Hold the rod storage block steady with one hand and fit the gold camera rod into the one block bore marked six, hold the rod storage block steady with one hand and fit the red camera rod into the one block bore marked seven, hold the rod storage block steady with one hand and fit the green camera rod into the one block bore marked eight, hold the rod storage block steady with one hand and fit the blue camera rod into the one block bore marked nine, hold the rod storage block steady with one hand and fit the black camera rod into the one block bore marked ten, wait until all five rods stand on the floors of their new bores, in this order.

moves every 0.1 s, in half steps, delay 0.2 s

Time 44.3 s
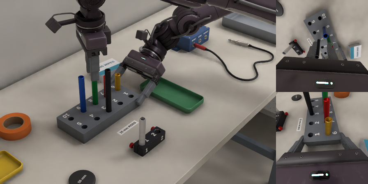C535 R490676502445553435424500564100e601606545 L474644479499600501465499594030e520560420

L533522509
L521514507
hold
hold
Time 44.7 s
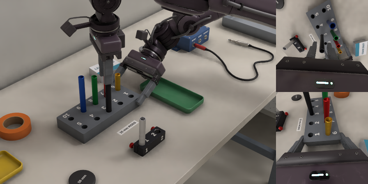C535 R490676502445553435423500564100e601606545 L481649480500600500466500594030e520561418

L504496500500500500470
hold
hold
hold
hold
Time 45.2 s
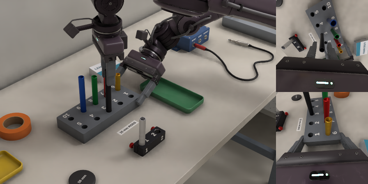C535 R490676502445553435424500564100e601606545 L482649480500600500465500594025e520561418

hold
hold
hold
L504484500
L504468500
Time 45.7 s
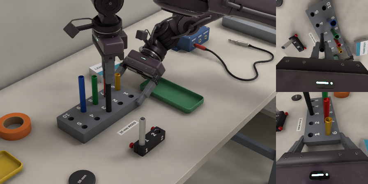C535 R490676502445553435424500564100e601606545 L482649480500600500465500594014e520561418

L504456500
L501456498
L480472485500500506500e504486506
L458490472500500511500e503492499
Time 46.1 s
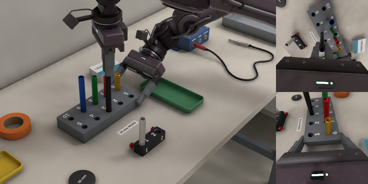C535 R490676502445553435424500564100e601606545 L482641480500600500466500594014e521558418

L440500467499500517500
L431504467498500521500
L443506476497500518500
L462506487498500514500
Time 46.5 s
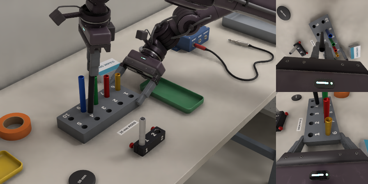C535 R490676502445553435424500564100e601606545 L469641473489599499466497594014e521558415

L485508494
L501508498
L507504499
L509502499
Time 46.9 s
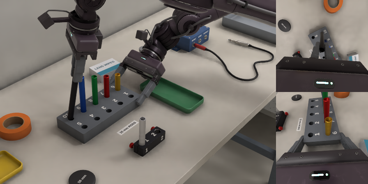C535 R490676502445553435423500564100e601606545 L463643472483598499466495594014e521559415

L498500499502500490500
L484498498502500479500
L479500498501500477500
L481502499500500480500
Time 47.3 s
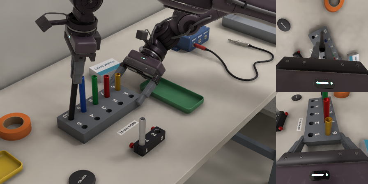C535 R490676502445553435424500565100e601606545 L462643471491600500466497594014e520560419

L489504500
L498504499500500500500
hold
L505498498
